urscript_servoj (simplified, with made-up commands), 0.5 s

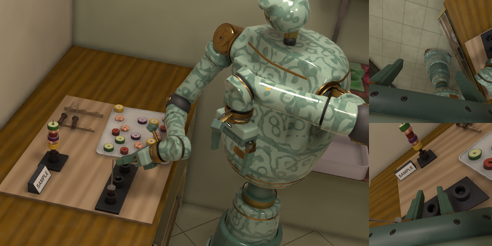R joints 23 21 -55 104 24 -141 -14, 438 -239 108, 53 -67 -51, -85 -46 -27, 28. L joints 128 45 -107 108 151 -111 95, 409 211 414, 0 0 -100, 0 -100 0, 110. Torso joints 455. Base. Camera 1271 1033 1254, -54 -64 -54, -80 58 12
right: servoj([0.3977, 0.3706, -0.9531, 1.8191, 0.4163, -2.4692, -0.2435])
right: rq_move(191)
left: servoj([2.2261, 0.7903, -1.8734, 1.8808, 2.6385, -1.9303, 1.6541])
left: rq_move(0)
set_torso([0.455])
set_base([0.000, 0.000, 0.0000])

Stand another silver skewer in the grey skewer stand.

right: servoj([0.2853, 0.6741, -0.6479, 2.0086, 0.6898, -2.2103, -0.2106])
left: servoj([2.2283, 0.7893, -1.8736, 1.8803, 2.6403, -1.9318, 1.6552])
